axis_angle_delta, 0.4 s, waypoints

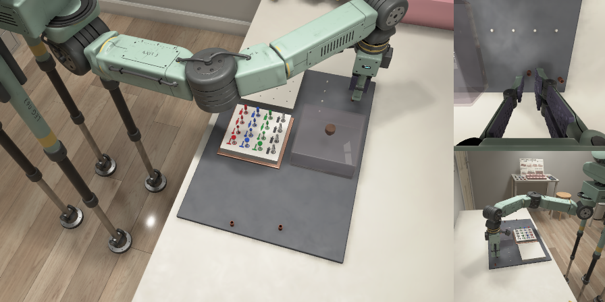R 827 218 829, 0 0 -100, -9 100 0, 18. Base. Camera 856 -524 1628, -27 48 -83, 92 40 -6

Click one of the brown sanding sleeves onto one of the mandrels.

position: 0.0 0.0 -1.6; rotation: 0.39 -0.91 0.13 0.1; gripper: 1.5
base: -0.1 0.0 0.0
